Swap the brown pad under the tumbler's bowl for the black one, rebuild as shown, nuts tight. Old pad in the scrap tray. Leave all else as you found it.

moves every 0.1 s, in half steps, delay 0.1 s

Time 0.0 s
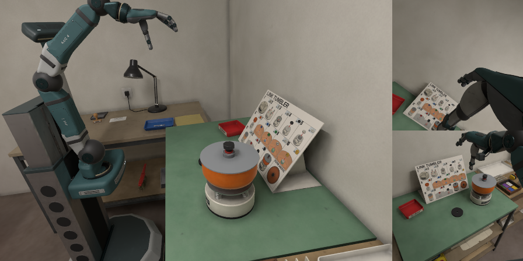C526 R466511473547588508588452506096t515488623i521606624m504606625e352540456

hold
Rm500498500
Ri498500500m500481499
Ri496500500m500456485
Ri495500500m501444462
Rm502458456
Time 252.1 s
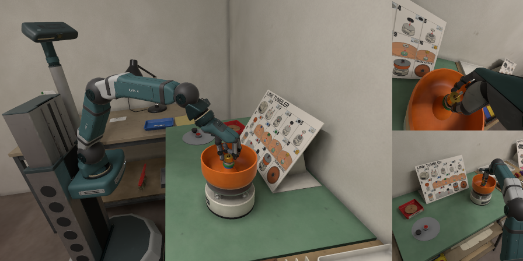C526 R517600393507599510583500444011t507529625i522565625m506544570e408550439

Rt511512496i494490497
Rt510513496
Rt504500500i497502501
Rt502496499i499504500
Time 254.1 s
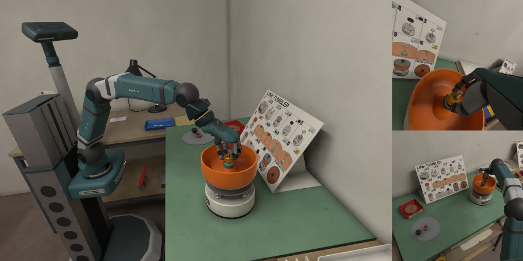C526 R518600393507599510583500444012t509528625i520565625m506544570e408550439

Rt510513496
Rt505512496
Rt503507498i500495499
Rt502499499i500502500
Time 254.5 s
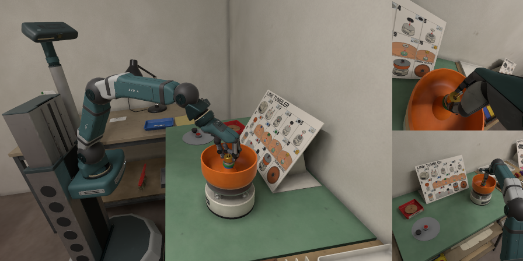C526 R518600393507599510583500444013t515527625i515566625m506544570e408550439

Rt502496500i499506500
hold
Rt500497500i499503500
Rt499499500i500501500
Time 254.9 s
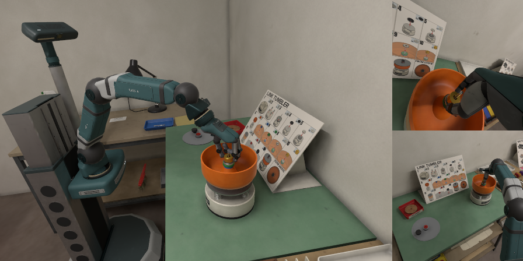C526 R517600393507599510583500444020t516523624i514572625m506544570e408550439

Ri501500500
Rt500500501i500499500
Rt499499500i500499500m500500502
hold
Rt499504499i500498500m500500504
Rt499506500i500495500
Rt500505500m500500502
Rt500504500i500495500
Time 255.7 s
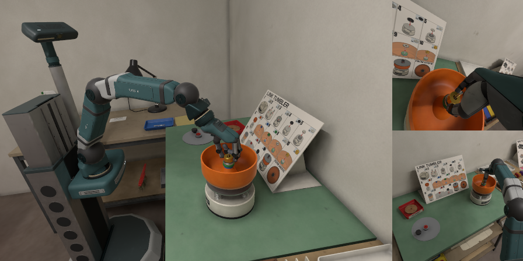C526 R517600393507599510583500444015t515526624i515569625m506544574e408550439

Rt500502499i500498499
Rt501508498i502492498m500500498
Rt501513496i502487496m500500497
Rt501515496i502485496
Rm500500497
Rm500500497
Rm500500497
Rt502515496m500500497
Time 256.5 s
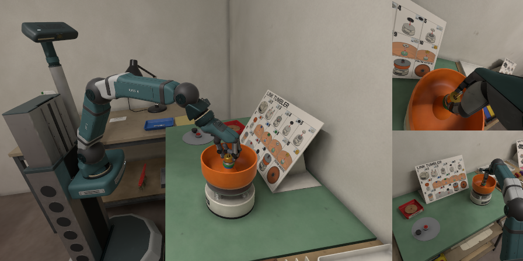C526 R517600393507599510583500444013t515528624i515567625m507544569e408550439

hold
Rm500500497
hold
Rm500500497
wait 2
Rm500501498
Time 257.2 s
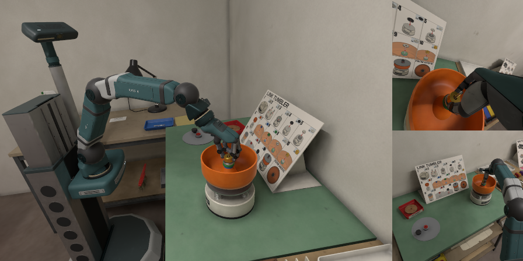C526 R517600393507599510583500444013t515528624i515567625m507545563e408550439

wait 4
Rt501513497i502488497m500500501
Rt500499500i500501500m500500502
Rt499495500i500505500m500500503
Rt494496500i505504500
Rt488500500i511500500m500500502
Rt484506500i515494500m500499502
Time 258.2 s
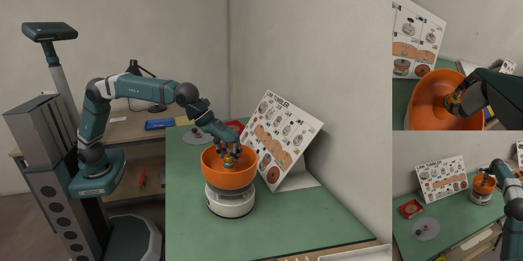C526 R517600393507599510583500444019t512524624i518571625m507545565e408550439

Rt487508500i513492500
Rt496510500i505491499m500500502
Rt506513499i496487497
Rt513516498i492484495
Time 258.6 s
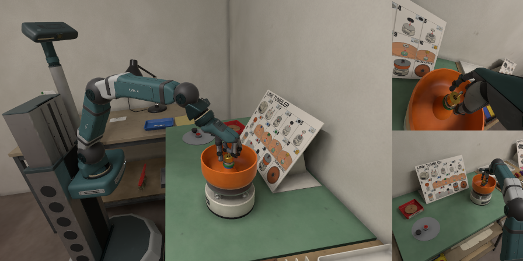C526 R517600393507599510583500444006t498533624i532562625m507544567e408550439

Rt515511499i493488496m500500501
hold
Rt515510498i493488496
Rt514512497i493488495
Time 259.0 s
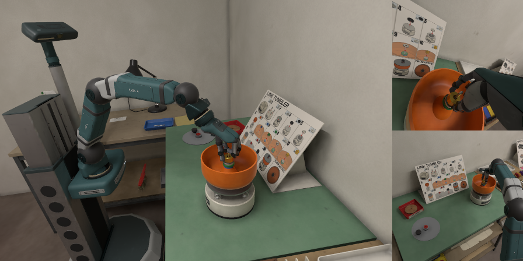C526 R517600393507599510583500444005t502533625i529561625m507545568e408550439

Rt514513496i492488495
Rt514514495i492487494
Rt513516494i493486494
Rt512517494i495485495
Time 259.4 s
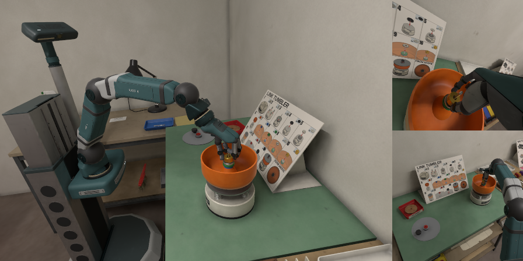C526 R517600393507599510583500444011t509529625i522565625m507545568e408550439

Rt510518494
Rt503500499i497501500m500500501
Rt501497499i498504500
Rt501496499i499505500
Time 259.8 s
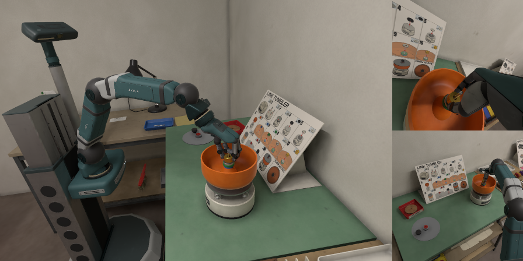C526 R517600393507599510583500444014t514527624i516567625m507544569e408550439

Rt498497500i503503500
Rt491500500i509500500
Rt485505500i514496500
Rt484508500i514493500
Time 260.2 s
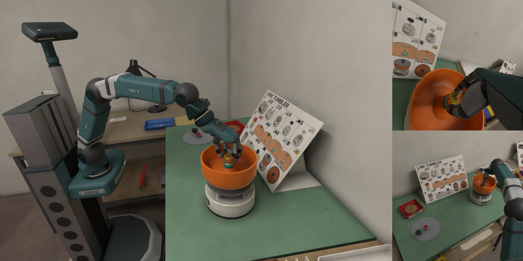C526 R517600393507599510583500444019t509524624i521570625m507545569e408550439

Rt491509500i508492500
Rt502512499i499489498
Rt511516499i493485496
Rt513516498i492484495
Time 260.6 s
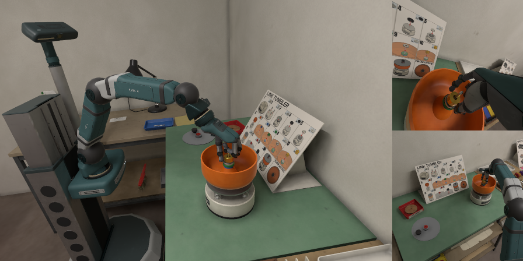C526 R517600393507599510583500444004t499534624i531561625m507545569e408550439

Rt514510499i493488496
Rt514510498
Rt515510498i493488495
Rt515512496i493488494
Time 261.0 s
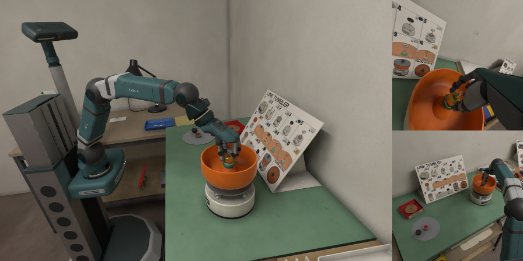C526 R517600393507599510583500444005t502533625i528562625m507545569e408550439

Rt515513496i493487494
Rt515514495i493486494
Rt514516495i494485495
Rt513517494i495485495
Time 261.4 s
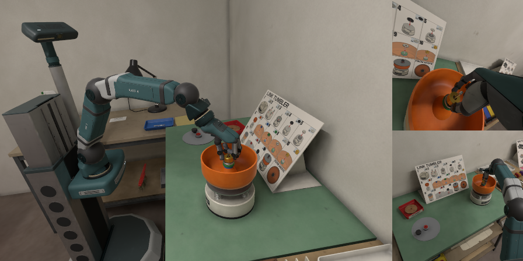C526 R517600393507599510583500444011t508529625i521565625m507545569e408550439

hold
Rt502499499i497503500
Rt501496499i499505500
Rt499496499i501505500
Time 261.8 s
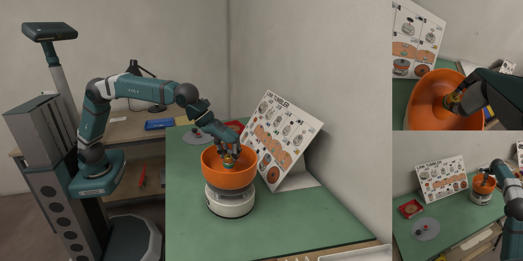C526 R517600393507599510583500444015t515526624i515568625m507545569e408550439

Rt493498500i506502500
Rt487503500i512498500
Rt484507500i515493500
Rt488509500i511492500
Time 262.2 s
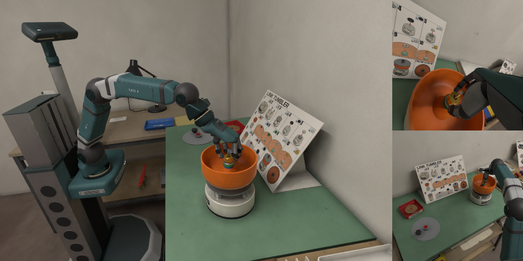C526 R517600393507599510583500444017t506525624i524570625m507545569e408550439

Rt498511500i503490499
Rt508514499i495487497
Rt513516498i492484495
Rt514510499i493488496
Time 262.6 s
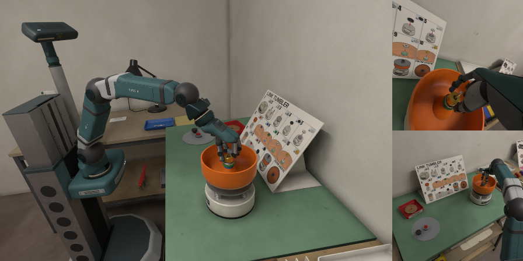C526 R517600393507599510583500444003t500535624i530561625m507545569e408550439

Rt514510499i493488496
Rt514510498i493488495
Rt514511497i493488495
Rt514513496i492487495
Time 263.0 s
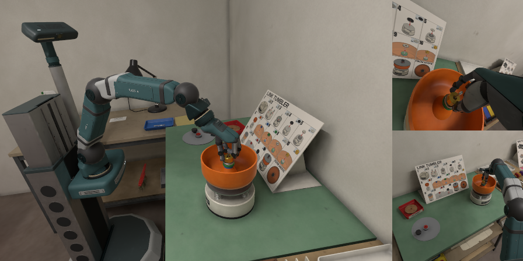C526 R517600393507599510583500444006t503532625i528562625m507545569e408550439

Rt515514495i493487494
Ri493486494
Rt513517494
Ri497484495
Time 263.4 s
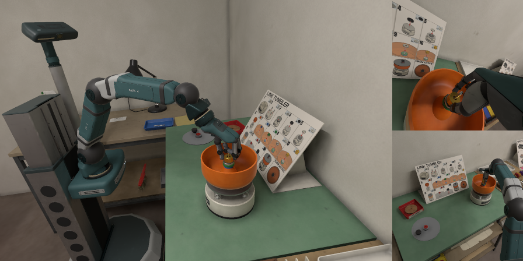C526 R518600393507599510583500444012t510528625i519566625m507545569e408550439

Rt504500499i498501500
Rt501497499i499504500
Rt500496499i500505500
Rt496498500i504503500
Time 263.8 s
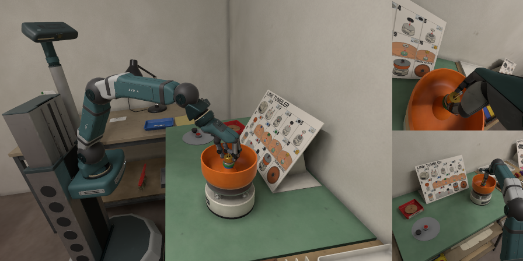C526 R517600393507599510583500444016t515526624i515569625m507545569e408550439

Rt489501500i510499500
Rt485506500i515495500
Rt486508500i514492500
Rt494509500i507491500
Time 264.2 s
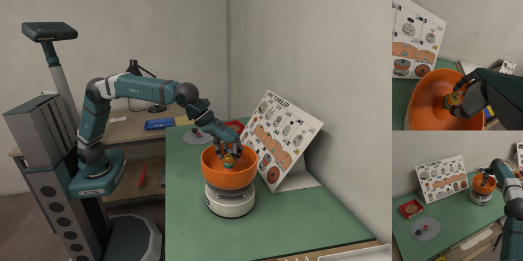C526 R517600393507599510583500444015t502527624i528568625m507545569e408550439

Rt504512500i498488498
Rt511516498i491485495
Rt515511499
Ri493488496
